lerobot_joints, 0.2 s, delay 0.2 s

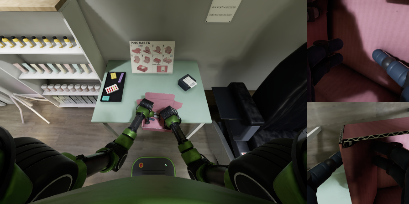R joints -22 -5 93 -30 -104 -66, 398 -133 37, 1 11 -99, 10 99 11, 35, tips 0 -24 145, 12 28 146, -12 28 146. L joints -25 7 79 -6 -88 -68, 459 -23 34, -3 -56 -83, 4 83 -56, 40, tips 0 29 145, 12 -28 146, -12 -28 147. Torso joints 747. Base. Head 0 60. Camera 95 -1 936, 50 0 -87, 0 -100 0
{"right_j1.pos": -22.2, "right_j2.pos": -4.5, "right_j3.pos": 93.3, "right_j4.pos": -30.1, "right_j5.pos": -103.9, "right_j6.pos": -65.8, "right_grip.pos": 28, "right_thumb_x.pos": 0.0, "right_thumb_y.pos": -24.1, "right_thumb_z.pos": 144.7, "right_index_x.pos": 11.5, "right_index_y.pos": 27.9, "right_index_z.pos": 146.0, "right_middle_x.pos": -11.5, "right_middle_y.pos": 28.1, "right_middle_z.pos": 146.0, "left_j1.pos": -24.9, "left_j2.pos": 7.1, "left_j3.pos": 78.7, "left_j4.pos": -5.8, "left_j5.pos": -88.0, "left_j6.pos": -67.7, "left_grip.pos": 32, "left_thumb_x.pos": 0.0, "left_thumb_y.pos": 29.1, "left_thumb_z.pos": 145.5, "left_index_x.pos": 11.5, "left_index_y.pos": -28.0, "left_index_z.pos": 146.3, "left_middle_x.pos": -11.5, "left_middle_y.pos": -27.8, "left_middle_z.pos": 146.6, "t1.pos": 746.8, "forward.pos": 0.0, "left.pos": 0.0, "turn_left.pos": 0.0, "pan.pos": 0.1, "tilt.pos": 60.0}

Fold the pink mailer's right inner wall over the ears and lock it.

{"right_j1.pos": -22.9, "right_j2.pos": -3.6, "right_j3.pos": 89.8, "right_j4.pos": -29.9, "right_j5.pos": -102.3, "right_j6.pos": -63.9, "right_grip.pos": 14, "right_thumb_x.pos": 0.0, "right_thumb_y.pos": -20.1, "right_thumb_z.pos": 143.8, "right_index_x.pos": 11.5, "right_index_y.pos": 23.9, "right_index_z.pos": 146.0, "right_middle_x.pos": -11.5, "right_middle_y.pos": 24.1, "right_middle_z.pos": 146.0, "left_j1.pos": -24.6, "left_j2.pos": 7.1, "left_j3.pos": 77.1, "left_j4.pos": -5.6, "left_j5.pos": -86.6, "left_j6.pos": -68.0, "left_grip.pos": 53, "left_thumb_x.pos": 0.0, "left_thumb_y.pos": 56.0, "left_thumb_z.pos": 146.5, "left_index_x.pos": 11.5, "left_index_y.pos": -27.5, "left_index_z.pos": 146.3, "left_middle_x.pos": -11.5, "left_middle_y.pos": -27.5, "left_middle_z.pos": 146.6, "t1.pos": 745.9, "forward.pos": 0.0, "left.pos": 0.0, "turn_left.pos": 0.0, "pan.pos": 0.1, "tilt.pos": 60.0}
